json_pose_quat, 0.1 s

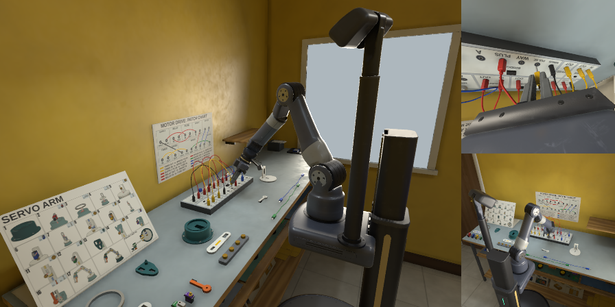R 543 -83 90, 44 29 -85, -55 83 0, 11. Base. Camera -106 1036 606, 49 -83 -27, -87 -50 -3
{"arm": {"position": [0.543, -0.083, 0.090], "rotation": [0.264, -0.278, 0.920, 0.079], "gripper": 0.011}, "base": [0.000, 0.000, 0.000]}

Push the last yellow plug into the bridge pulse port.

{"arm": {"position": [0.551, -0.078, 0.079], "rotation": [0.302, -0.266, 0.911, 0.086], "gripper": 0.000}}
